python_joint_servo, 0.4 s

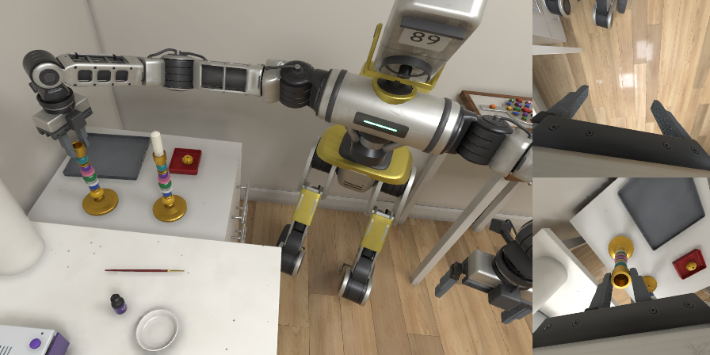R joints 75 77 -50 52 71 -108 -116, 368 -656 217, 0 0 -100, -100 4 0, 31. L joints 102 65 -89 119 100 -98 54, 373 265 218, 0 0 -100, 0 100 0, 110. Torso joints 261. Base. Camera 789 -37 819, -65 -21 -73, -38 92 8
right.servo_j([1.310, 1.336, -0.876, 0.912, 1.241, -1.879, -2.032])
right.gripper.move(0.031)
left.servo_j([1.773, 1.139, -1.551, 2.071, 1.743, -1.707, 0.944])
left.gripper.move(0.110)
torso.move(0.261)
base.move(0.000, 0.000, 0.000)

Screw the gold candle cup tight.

right.servo_j([1.305, 1.330, -0.853, 0.904, 1.227, -1.888, -1.185])
right.gripper.move(0.020)
left.servo_j([1.776, 1.139, -1.549, 2.069, 1.747, -1.711, 0.944])
torso.move(0.260)
